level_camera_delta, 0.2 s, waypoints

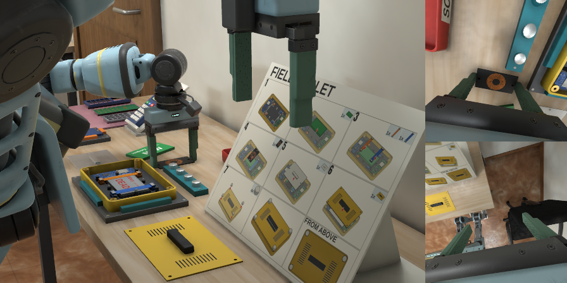R 52 182 696, 0 100 -1, 42 -1 -91, 110. L -105 511 1478, 0 100 1, -91 0 -43, 83. Base. Camera 1283, -1 31 95, 100 3 0

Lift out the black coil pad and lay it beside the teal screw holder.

R500501500501500499500 L500500500500499500509 B500500500
